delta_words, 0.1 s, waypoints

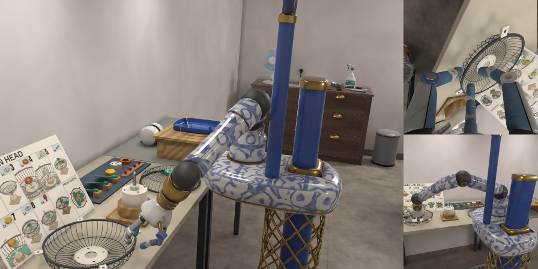R -157 606 1009, -54 84 13, -81 -55 20, 34, tips 0 -25 146, 21 12 146, -21 12 146. Base. Camera 682, 1 28 96, 100 -4 0

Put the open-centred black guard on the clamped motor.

R left 10 down 20 close 1t500501500i499500500m501500500 B500500500
